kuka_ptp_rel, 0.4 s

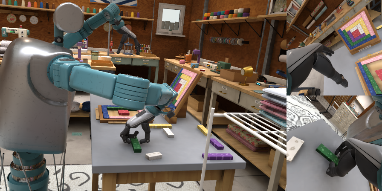R joints 107 74 -104 114 117 -99 -121, 340 -350 4, 0 0 -100, -95 32 0, 19, tips 16 24 106, 17 71 108, 7 44 75. L joints 137 33 -80 104 88 -98 70, 510 114 312, 0 0 -100, -100 0 0, 96, tips 15 12 123, 21 -106 124, 4 -106 125. Torso joints 178. Base. Camera -106 -1160 411, 48 85 -23, 87 -48 8

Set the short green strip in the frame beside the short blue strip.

R: GRIP(12.8)
R: SET_thumb({thumb_x 0.3, thumb_y -1.4, thumb_z 0.1})
R: SET_index({index_x 0.4, index_y -2.9, index_z 0.1})
